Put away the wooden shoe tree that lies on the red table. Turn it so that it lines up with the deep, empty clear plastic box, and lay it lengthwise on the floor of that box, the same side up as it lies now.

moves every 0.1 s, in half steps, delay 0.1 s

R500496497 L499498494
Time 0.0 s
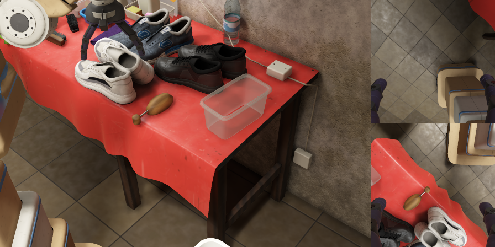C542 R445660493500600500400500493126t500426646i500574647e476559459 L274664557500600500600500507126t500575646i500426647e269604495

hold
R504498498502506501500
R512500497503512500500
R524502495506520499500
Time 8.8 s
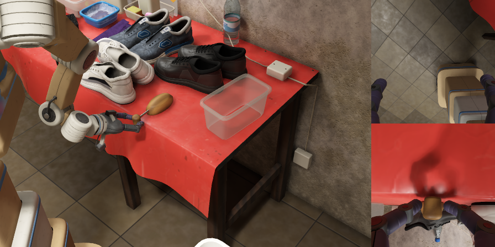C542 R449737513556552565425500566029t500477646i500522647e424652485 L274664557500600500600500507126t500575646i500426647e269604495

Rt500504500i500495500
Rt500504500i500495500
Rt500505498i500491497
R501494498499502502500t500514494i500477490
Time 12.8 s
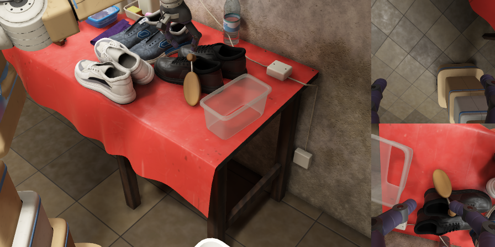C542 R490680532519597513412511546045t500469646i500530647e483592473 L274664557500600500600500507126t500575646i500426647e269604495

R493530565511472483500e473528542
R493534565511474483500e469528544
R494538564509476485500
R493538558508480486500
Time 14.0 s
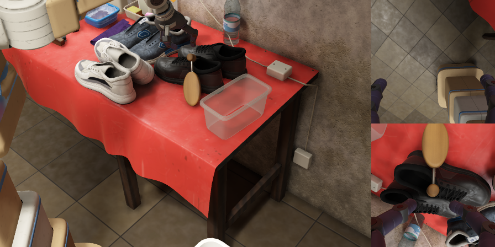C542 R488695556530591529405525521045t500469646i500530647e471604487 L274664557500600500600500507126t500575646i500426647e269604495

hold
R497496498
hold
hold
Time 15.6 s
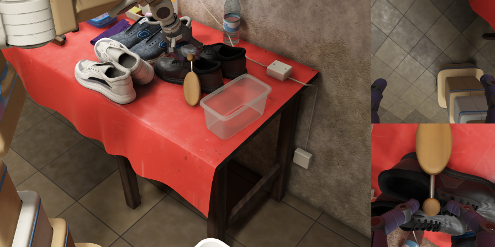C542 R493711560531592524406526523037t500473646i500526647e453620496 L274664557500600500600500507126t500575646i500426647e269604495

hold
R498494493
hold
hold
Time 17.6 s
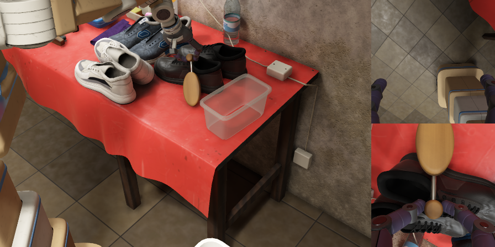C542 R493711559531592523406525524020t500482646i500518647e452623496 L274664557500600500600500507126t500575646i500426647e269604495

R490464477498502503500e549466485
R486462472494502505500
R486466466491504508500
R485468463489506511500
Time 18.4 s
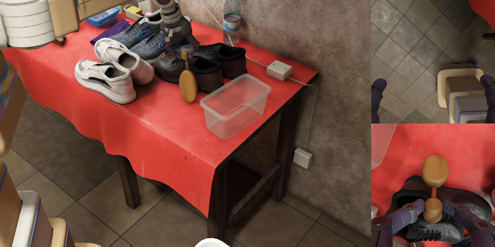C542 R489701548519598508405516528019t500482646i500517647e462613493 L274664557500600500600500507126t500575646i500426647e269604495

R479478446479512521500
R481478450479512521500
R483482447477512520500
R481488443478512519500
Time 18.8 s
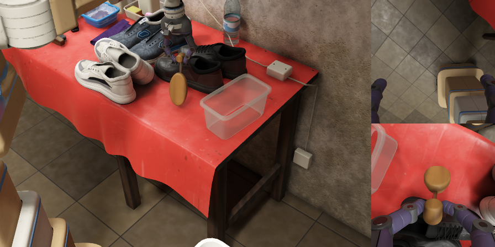C542 R486698539504600493406506534018t500482646i500517647e454613498 L274664557500600500600500507126t500575646i500426647e269604495

R481490445482510517500e515486494
R483490457487508513500e525472491
R488492473
hold
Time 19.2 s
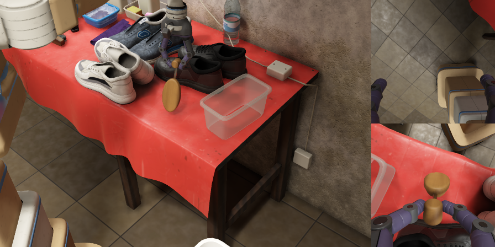C542 R483696530493598482408500540018t500483646i500517647e458609496 L274664557500600500600500507126t500575646i500426647e269604495

hold
hold
hold
R501500496508510496500
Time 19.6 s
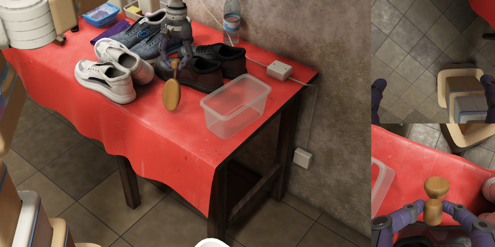C542 R483696530492598482408500539018t500483646i500517647e459608496 L274664557500600500600500507126t500575646i500426647e269604495

R502500494517520491500t500511496i500485494
R502496494523522487500t500517493i500476489
R502492497525522484500i500476488
R500496500525522484500t500517493i500475488
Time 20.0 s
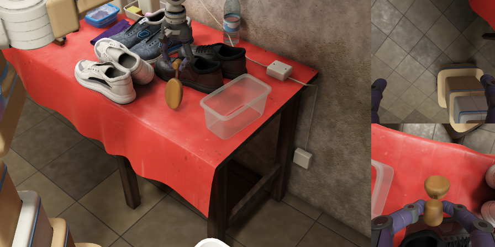C542 R484697530498600494414501551016t500484646i500516646e471604487 L274664557500600500600500507126t500575646i500426647e269604495

R496500502525524484500
R493504502523524483500t500510496i500486494
R492508501523522483500
R491508498521516483500t500498503i500505505
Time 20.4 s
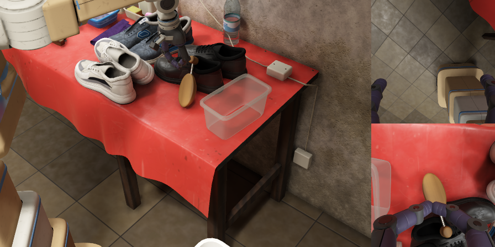C542 R484698531511599511424501565000t500493643i500504642e481603477 L274664557500600500600500507126t500575646i500426647e269604495

R492504497512508491500t500498503i500504505
Rt500500502i500502503
Rt500503501i500497501
R500496503500498500500t500492500i500508500
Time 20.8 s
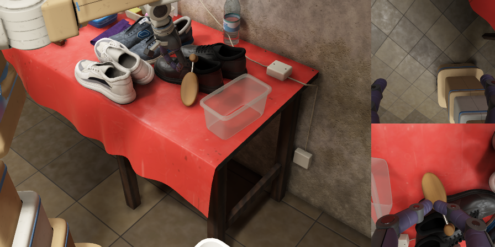C542 R483699532517597517428500569000t500492646i500508646e483604474 L274664557500600500600500507126t500575646i500426647e269604495

R508492519501486498500t500480500i500520500
R516488535502474497500t500482500i500519500
R519484545504468495500
R521486551505466496500
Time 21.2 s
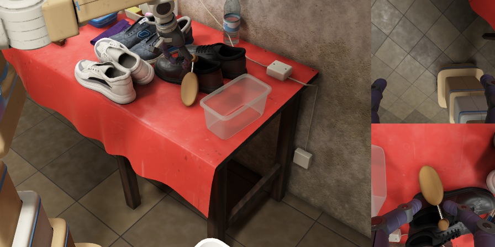C542 R486698538516597520418501557035t500473646i500525647e481604476 L274664557500600500600500507126t500575646i500426647e269604495

R523488553505464496500
R525492552504464495500
R524498551504466495500
R521506549504470495500
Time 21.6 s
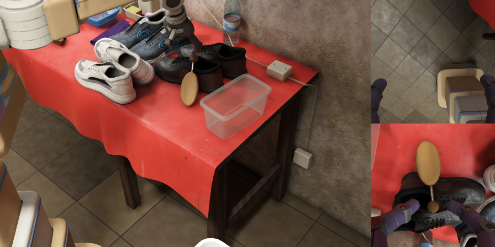C542 R491697548512596526408502538038t500473646i500527647e478605480 L274664557500600500600500507126t500575646i500426647e269604495

R518518542505476496500
R513526533504482498500
R507532520
R503532512
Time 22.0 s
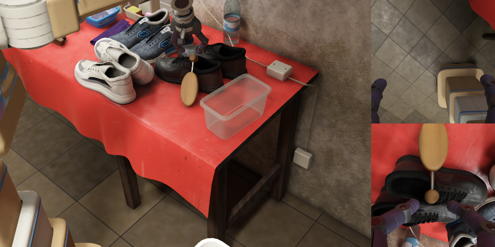C542 R495703558509595529403502522038t500473646i500527647e467613490 L274664557500600500600500507126t500575646i500426647e269604495

R502530504
R502526504e445558519
R502522504
R498514503
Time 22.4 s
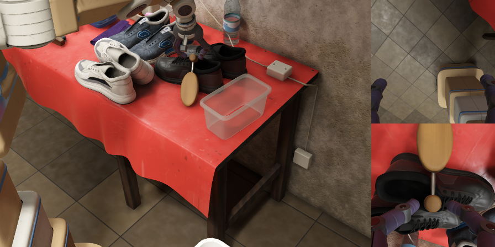C542 R496709560509595529403502523038t500473646i500527647e457624493 L274664557500600500600500507126t500575646i500426647e269604495

R495506496
hold
hold
hold
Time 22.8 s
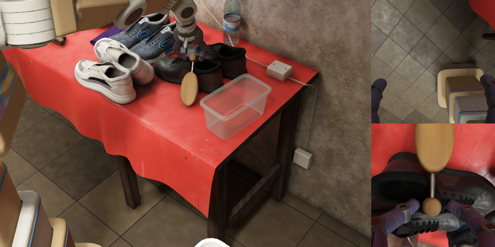C542 R496711560509595529403503523038t500473646i500527647e456626493 L274664557500600500600500507126t500575646i500426647e269604495

hold
Rt500502500i500499500
R498492493t500506500i500495500
hold
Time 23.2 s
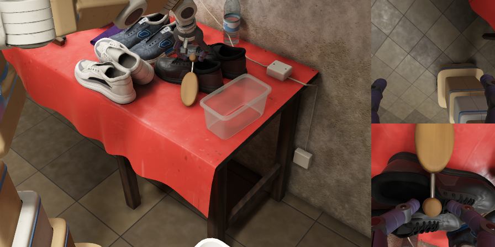C542 R496711560509595529403503523036t500474646i500527647e456626493 L274664557500600500600500507126t500575646i500426647e269604495

Rt500506500i500495500
Rt500506500i500495500
Rt500506500i500495500
Rt500503500i500498500
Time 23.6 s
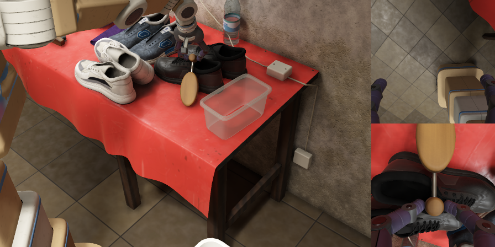C542 R496711560509595529403503523023t500481646i500521647e456626493 L274664557500600500600500507126t500575646i500426647e269604495

Rt500503498i500494498
Rt500506497i500489496
Rt500509496i500486494
Ri500487495
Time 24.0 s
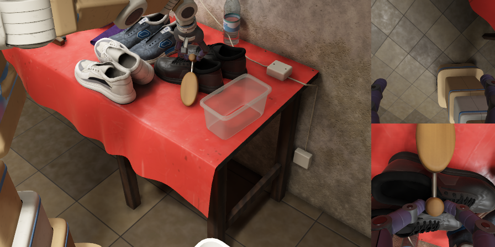C542 R496711560509595529403503523021t500482646i500520646e456626493 L274664557500600500600500507126t500575646i500426647e269604495

R499488489t500508497i500488496
R496480482499500502500i500489497e510476503
R491472475496500505500
R488468470494500505500t500507498i500490497
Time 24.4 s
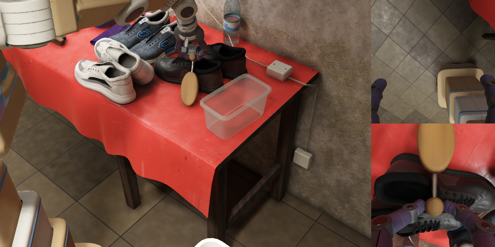C542 R496709559508596529403501523021t500483646i500520646e458622493 L274664557500600500600500507126t500575646i500426647e269604495

R488466463491500505500
R487466457486500505500
R485466453481500505500
R483470449476500505500
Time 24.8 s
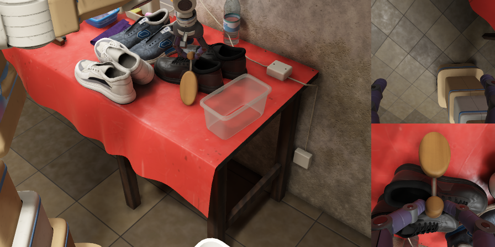C542 R494703552505598520403500523021t500483646i500520646e464613491 L274664557500600500600500507126t500575646i500426647e269604495

R480472447475502506500
R480474444472506506500
R478476443471508508500
R476476446474510508500
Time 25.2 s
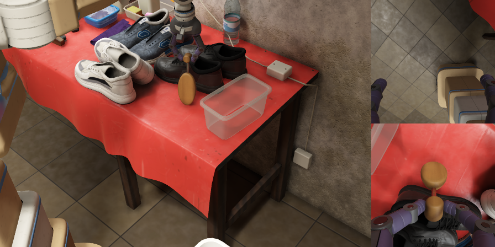C542 R491699541500600501403500526020t500483646i500520646e460612495 L274664557500600500600500507126t500575646i500426647e269604495

R476482446477512507500
R476486446478512506500
R476488449481510505500
R477488455482510507500
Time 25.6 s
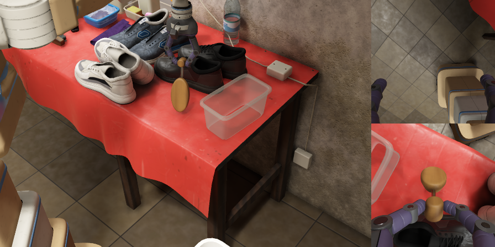C542 R487696532495599486406500533020t500483646i500520646e458610496 L274664557500600500600500507126t500575646i500426647e269604495

R482490464486508505500
R489494479
hold
hold
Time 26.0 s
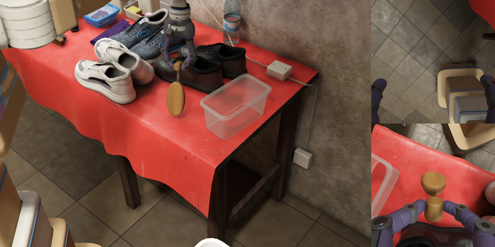C542 R485696528493598481407500537020t500483646i500519646e458610496 L274664557500600500600500507126t500575646i500426647e269604495

hold
hold
hold
R493494490
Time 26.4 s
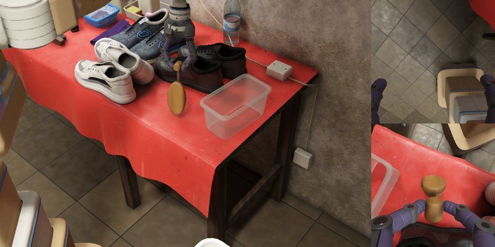C542 R485696528492598481407500536020t500483646i500519646e458610496 L274664557500600500600500507126t500575646i500426647e269604495

hold
hold
hold
R499482492504502498500e522476491
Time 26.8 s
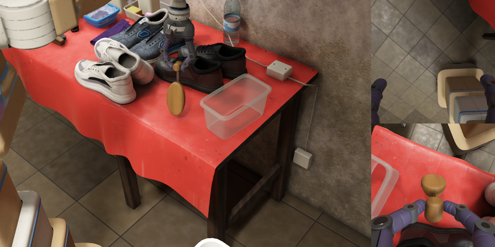C542 R485696527492598481407500536020t500483646i500519646e459610496 L274664557500600500600500507126t500575646i500426647e269604495

R500464490508506496500t500510496i500485495e553448470
R503448487514508495500t500512495i500481493e576440447
R505440486515508494500
R511432489516510492500t500513495i500481493
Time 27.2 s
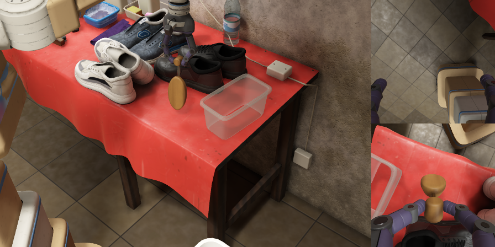C542 R486689527494599488408500540019t500483646i500519646e469601489 L274664557500600500600500507126t500575646i500426647e269604495

R515428487516514492500
R524426485513516493500e536460450
R536428482513518493500
R553440480510522493500
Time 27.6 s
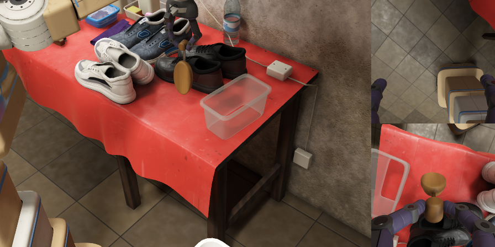C542 R491675525500600499413500549019t500484646i500519646e481592476 L274664557500600500600500507126t500575646i500426647e269604495

R567454476509524495500
R576470473506524495500
R581480474505522494500
R577488476505520494500
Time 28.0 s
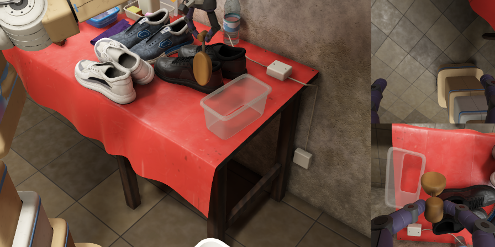C542 R506667521504600505422499563019t500484646i500519646e486590468 L274664557500600500600500507126t500575646i500426647e269604495

R574492476505518494500
R565498477505514494500
R561498479505512494500
R553498483504510495500
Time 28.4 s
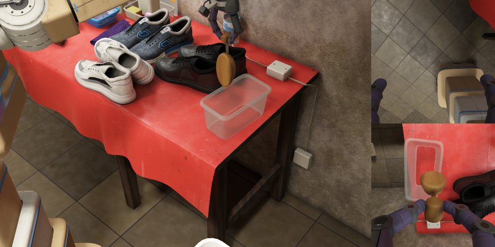C542 R521666517508599508430500572019t500484646i500519646e486590467 L274664557500600500600500507126t500575646i500426647e269604495

R542498484501508496500
R525498491
hold
R498496496501502498500
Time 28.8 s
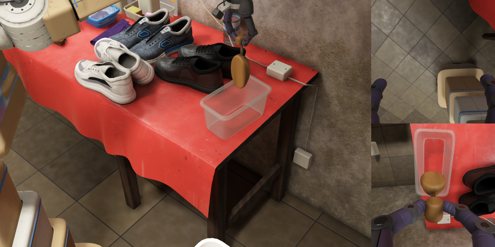C542 R529667515510599508434500575019t500484646i500519646e484592471 L274664557500600500600500507126t500575646i500426647e269604495

hold
R495496494501500498500
R494496495
hold
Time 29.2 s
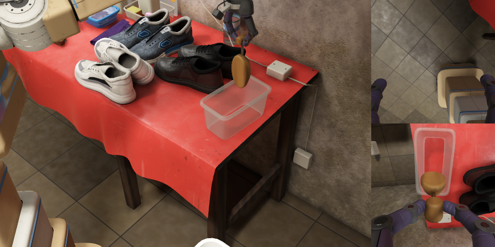C542 R529667515511599509434500575019t500484646i500519646e484592470 L274664557500600500600500507126t500575646i500426647e269604495

R495498496
R495516494501500498500
R495538494504500495500
R496554492508500493500
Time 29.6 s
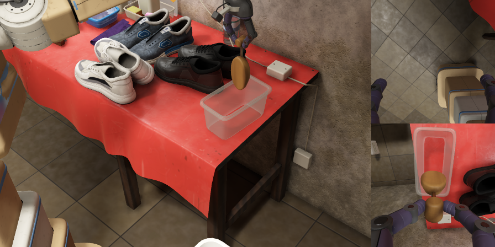C542 R529669514512599509434501575019t500484646i500519646e485592469 L274664557500600500600500507126t500575646i500426647e269604495

R495562494510500490500
R493566492513500487500
R492568494514500485500
R490564493517500485500
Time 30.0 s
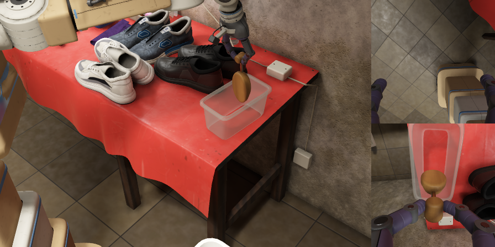C542 R529683514519597516434501575019t500484646i500519646e491599458 L274664557500600500600500507126t500575646i500426647e269604495

R492556494517498485500
R493546492515498484500
R493536492514500485500
R495516494
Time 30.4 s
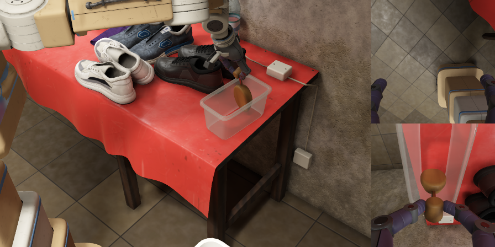C542 R528696513531591526434501575019t500484646i500519646e494604448 L274664557500600500600500507126t500575646i500426647e269604495

R498502496
hold
hold
R497496498
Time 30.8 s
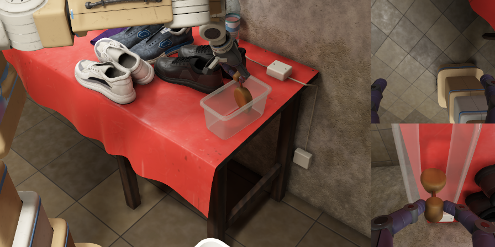C542 R528697513532591528434500575019t500484646i500519646e494604448 L274664557500600500600500507126t500575646i500426647e269604495

hold
R496500495505500494500
R492508491514500485500
R484514485517500481500
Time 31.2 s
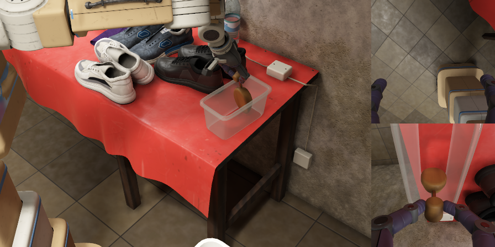C542 R528698513534589530434500575019t500484646i500519646e494604447 L274664557500600500600500507126t500575646i500426647e269604495

R474514478516500482500
R468512473513500487500
R466514469511500489500
R464516468509500492500
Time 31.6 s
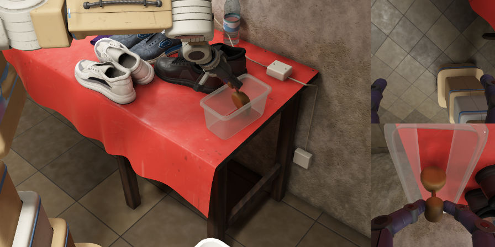C542 R523701509544581538434500575019t500484646i500519646e495605440 L274664557500600500600500507126t500575646i500426647e269604495

R464516468508500493500
R466516469505498494500
R469516471504498495500
R471516475
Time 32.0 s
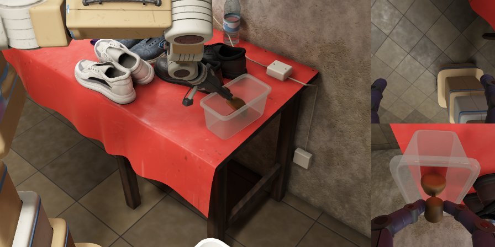C542 R516705502548577542434500575019t500484646i500519646e495606437 L274664557500600500600500507126t500575646i500426647e269604495

R474516478
R479512481
R482510484
R484508485
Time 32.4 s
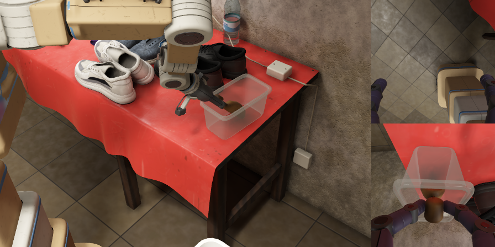C542 R511709499548577542434500575019t500484646i500519646e495606439 L274664557500600500600500507126t500575646i500426647e269604495

R485508486
R489504491
hold
R496498495500500500500
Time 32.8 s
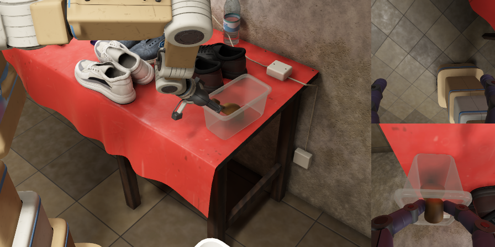C542 R509710497548577542434500575019t500484646i500519646e495607440 L274664557500600500600500507126t500575646i500426647e269604495

hold
hold
hold
Rt500506498i500490497
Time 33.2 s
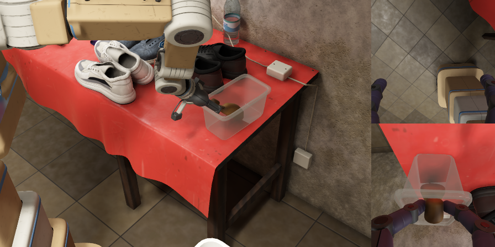C542 R509710497548577543434500575019t500484646i500519646e495607440 L274664557500600500600500507126t500575646i500426647e269604495

Rt500499500i500499500
Rt500498500i500502500
Rt500496500i500504500
hold
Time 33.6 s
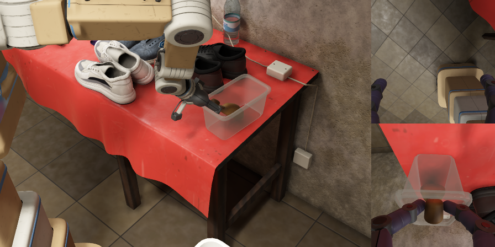C542 R509711497548577542434500575023t500481646i500521647e495607440 L274664557500600500600500507126t500575646i500426647e269604495

Rt500497500
Rt500497500
hold
hold
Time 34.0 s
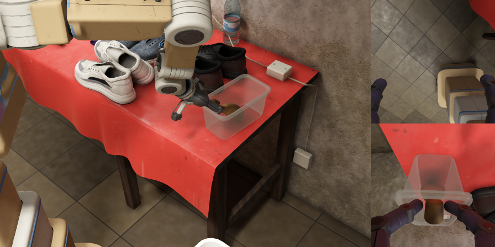C542 R509711497548577542434500575029t500477646i500523647e495607440 L274664557500600500600500507126t500575646i500426647e269604495

hold
R500498500496500505500
R504502505487500513500
R507502508480500523500
